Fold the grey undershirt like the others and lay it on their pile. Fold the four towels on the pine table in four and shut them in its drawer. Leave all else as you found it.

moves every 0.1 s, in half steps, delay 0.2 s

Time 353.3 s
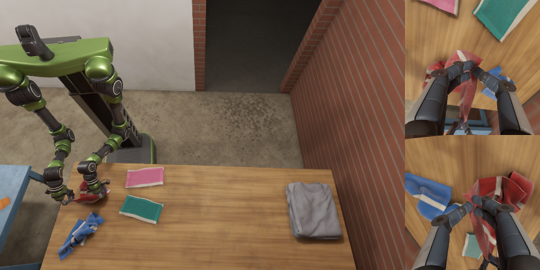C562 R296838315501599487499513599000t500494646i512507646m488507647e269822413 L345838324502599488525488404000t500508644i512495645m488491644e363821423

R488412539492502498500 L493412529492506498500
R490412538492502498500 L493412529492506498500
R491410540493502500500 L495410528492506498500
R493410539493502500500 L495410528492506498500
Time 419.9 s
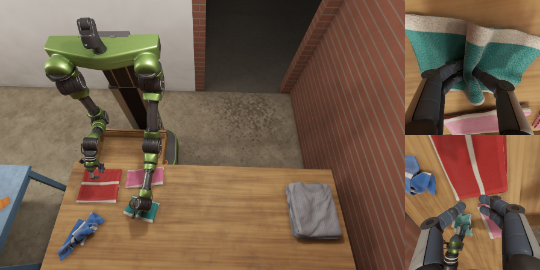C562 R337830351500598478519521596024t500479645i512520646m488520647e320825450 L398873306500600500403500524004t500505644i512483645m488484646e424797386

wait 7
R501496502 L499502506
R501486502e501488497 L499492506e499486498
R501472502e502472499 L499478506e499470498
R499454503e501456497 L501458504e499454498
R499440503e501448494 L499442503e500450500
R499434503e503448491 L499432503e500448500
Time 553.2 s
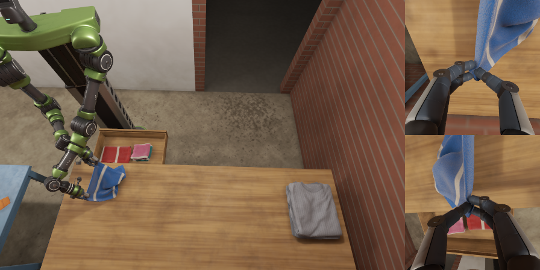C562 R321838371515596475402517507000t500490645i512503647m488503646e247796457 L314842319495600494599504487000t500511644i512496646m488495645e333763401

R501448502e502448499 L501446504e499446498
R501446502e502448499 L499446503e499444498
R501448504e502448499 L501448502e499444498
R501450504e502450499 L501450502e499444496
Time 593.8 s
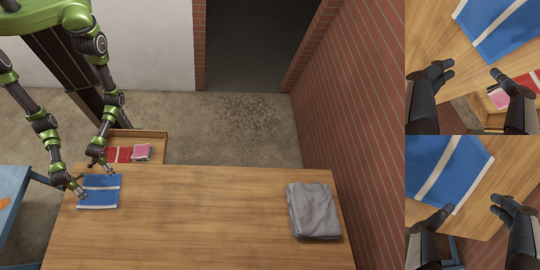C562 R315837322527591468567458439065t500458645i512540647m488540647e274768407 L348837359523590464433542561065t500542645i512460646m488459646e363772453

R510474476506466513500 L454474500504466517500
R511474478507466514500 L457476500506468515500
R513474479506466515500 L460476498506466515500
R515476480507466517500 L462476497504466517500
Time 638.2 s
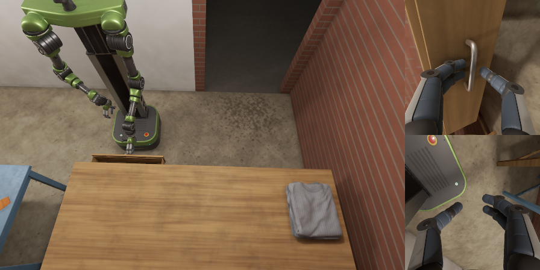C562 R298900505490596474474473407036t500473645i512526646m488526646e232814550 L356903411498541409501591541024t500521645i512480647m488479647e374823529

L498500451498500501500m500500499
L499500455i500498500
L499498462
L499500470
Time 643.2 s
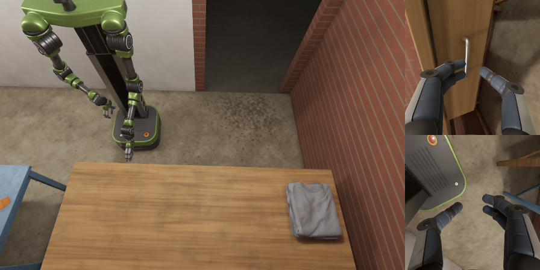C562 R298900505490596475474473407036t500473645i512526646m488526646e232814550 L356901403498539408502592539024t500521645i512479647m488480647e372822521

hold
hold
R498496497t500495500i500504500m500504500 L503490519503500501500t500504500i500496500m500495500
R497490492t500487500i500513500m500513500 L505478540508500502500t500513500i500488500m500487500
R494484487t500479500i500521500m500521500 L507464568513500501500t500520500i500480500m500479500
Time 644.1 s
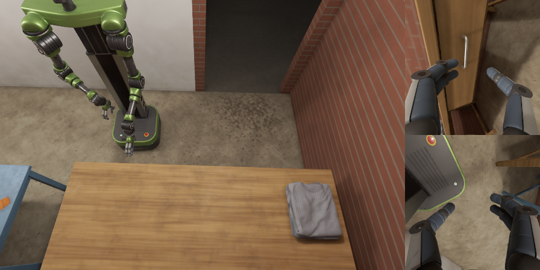C562 R297897503490596475474473407073t500454646i512544647m488544647e233814551 L357896414497545411501589545060t500539646i512462647m488462647e375823534

R487480477485490496500i500512500m500512500 L513428583517500500500
R484482477479488495500t500494499i500505499m500505499 L513422580517500500500t500511499i500490499m500489499
R484484480479486495500 L514420578516500499500
R483484478477486494500 L514414575516500499500
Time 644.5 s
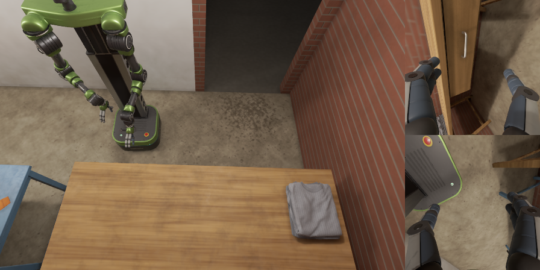C562 R295894499491595471475470408126t500428646i512571647m488571647e234814555 L359885429498555417501583555123t500572646i512432647m488431647e378821548

R481484479479486495500i500501500 L517414571516500499500
R484486480482488495500 L515422558514500500500
R487490485485492496500 L512438543510500500500
L507462524
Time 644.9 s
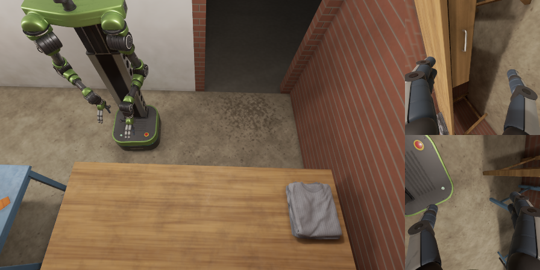C562 R293891495498591459482459410126t500425645i512574646m488574646e231811560 L362871442498563423501577563126t500575645i512426647m488426647e380818559

R497498495494498499500
L502496503502500499500
hold
hold
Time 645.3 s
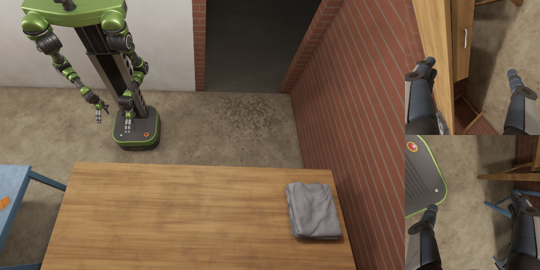C562 R291890493501588453484454413126t500425645i512574647m488574646e229809563 L363863448498567426501574567126t500575645i512426647m488426647e380817563

hold
hold
hold
hold
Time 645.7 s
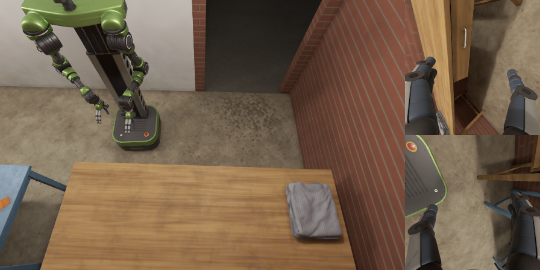C562 R291890493501588453484454413126t500425645i512574647m488574646e229809563 L363863448498567426502574567126t500575645i512426647m488426647e380817562

hold
hold
R502500499
hold
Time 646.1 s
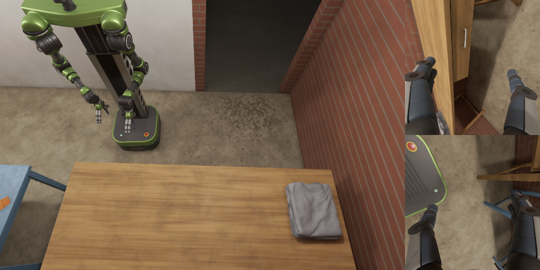C562 R291890493501588453484454413126t500425645i512574647m488574646e229809563 L363863448498567426502574567126t500575645i512426647m488426647e380817562

hold
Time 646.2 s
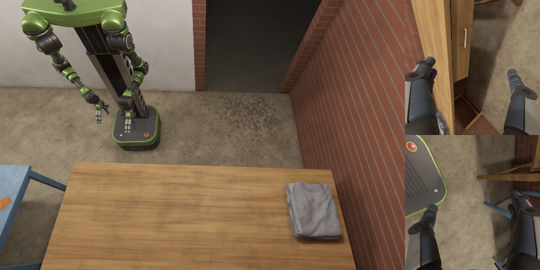C562 R291890493501588453484454413126t500425645i512574647m488574646e229809563 L363863448498567426502574567126t500575645i512426647m488426647e380817562

R500500500
hold
hold
hold
R500500500
done
